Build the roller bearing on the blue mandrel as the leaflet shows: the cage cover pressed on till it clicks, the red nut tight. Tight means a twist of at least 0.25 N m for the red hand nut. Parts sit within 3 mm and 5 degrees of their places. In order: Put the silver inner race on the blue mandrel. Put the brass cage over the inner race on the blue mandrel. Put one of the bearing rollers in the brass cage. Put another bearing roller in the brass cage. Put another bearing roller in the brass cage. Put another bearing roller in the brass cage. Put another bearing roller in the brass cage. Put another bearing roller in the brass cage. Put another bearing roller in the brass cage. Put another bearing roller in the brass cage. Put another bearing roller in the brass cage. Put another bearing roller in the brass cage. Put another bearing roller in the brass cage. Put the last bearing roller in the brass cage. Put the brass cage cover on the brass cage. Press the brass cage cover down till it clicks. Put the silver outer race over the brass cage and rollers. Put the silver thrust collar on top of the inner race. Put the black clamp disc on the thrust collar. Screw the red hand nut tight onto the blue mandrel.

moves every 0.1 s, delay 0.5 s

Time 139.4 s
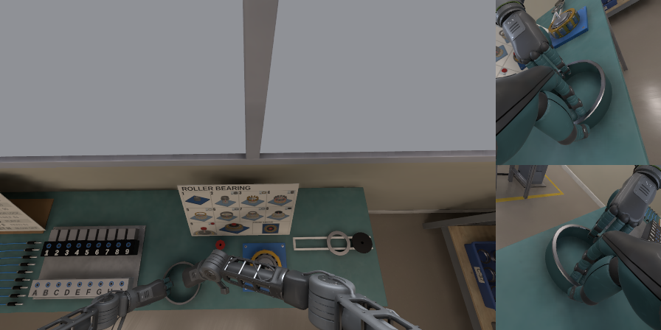C569 R456743229500600499406500465007t516536625i521558626m504556626r487560622e550646226 L424743216500600500406500465012t516468624i521443625m504440626r487441622e375611190 E500569

Rt502521493i499492496m501494497 Lt501489496i499511496m501504497r500502499
Ri499491496r501498499 Lt502482492i498516494m501506496r500503499
Rt502521492i499489495m500492496r501496499 Lt502479492i498516494m501507497r501504499
Rt502523491i499488495 Lt502480492i499515494r501503499
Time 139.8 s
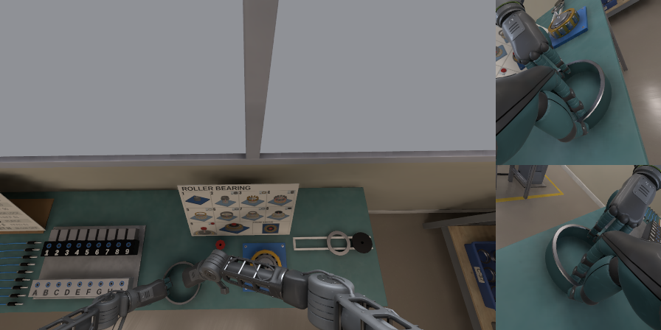C569 R456743229500600499406500465005t515535625i521554626m504554626r487559621e550646226 L424743216500600500406500465005t515465624i521444626m504445626r487440622e375611190 E500569

R499498500t502524490m500491496r500497499 L499498500
R499495500i499488495r500497499e504500505 L499495500
R499486500r500496499e511500507 L500486500
R501476501 L502476500
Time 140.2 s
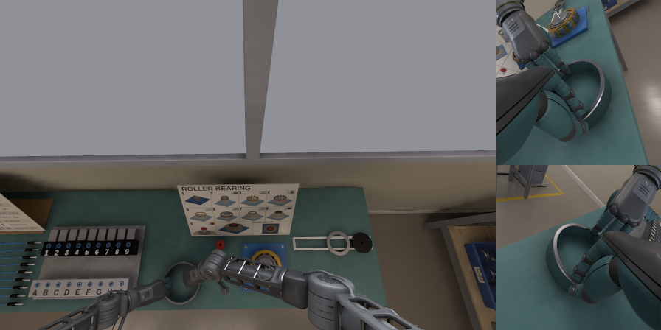C569 R456743229500600499406500465002t515538625i521555625m504555626r488559621e550646226 L424743216500600500406500465002t515463623i519446625m504446625r487441621e375611190 E500569

R508465502 L508465501
R516457503 L517457502
R528459506500500500500 L529459506
R537467508 L538467507
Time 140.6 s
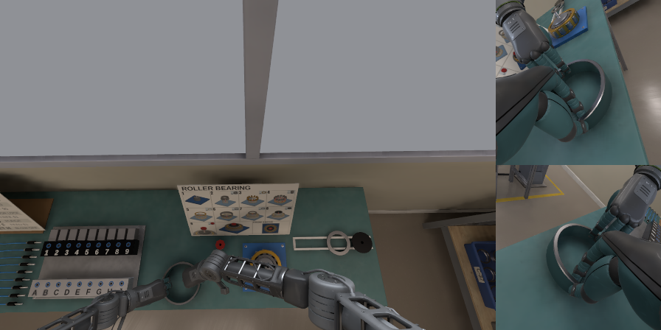C569 R456741229500600500407500464002t515538625i521555625m503555626r488559622e552646227 L424741216500600500406500465002t515464624i521447626m505446625r488442621e374609191 E500569

R545477508r501495498e548497498 L545477508
R548484508e548494496 L549483508501499500500
R549490508e547491497 L550490509
R550494509 L551494508
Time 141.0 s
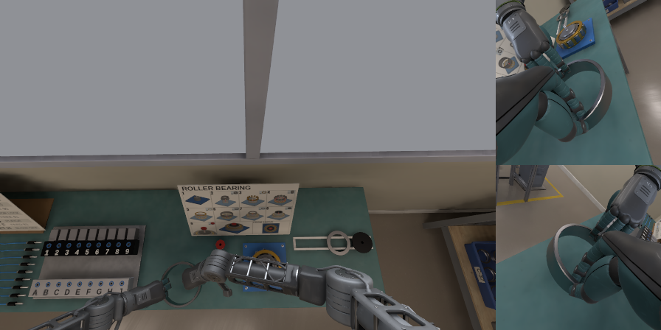C569 R462726230500600500407500465002t515538625i520555625m503555626r487559622e566646229 L430726217500600500406500465002t515464624i521447626m505446625r488442621e368599193 E500569

R550497510 L551496510
R550498510 L551497509
R551500509 L551499509
R551500510 L551499509
